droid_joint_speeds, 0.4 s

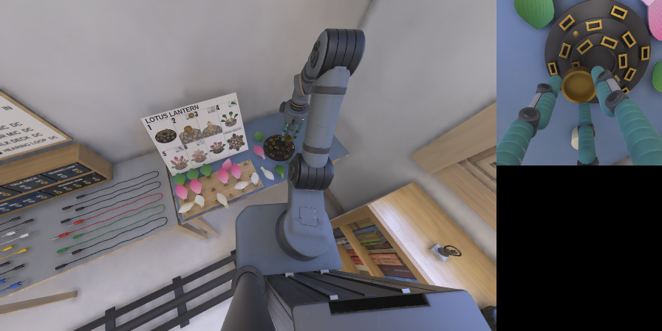R joints 12 -4 29 119 -11 38 -39, 535 -79 84, 0 -1 -100, -37 93 -1, 44. Torso joints 692. Base. Head -4 61. Camera 5 165 760, 48 -3 -88, -7 -100 0

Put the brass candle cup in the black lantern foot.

[-0.10, -0.05, 0.07, 0.15, 0.08, -0.28, 0.12, 0.75, 0.000, 0.000, 0.000, 0.000, 0.00, 0.00]
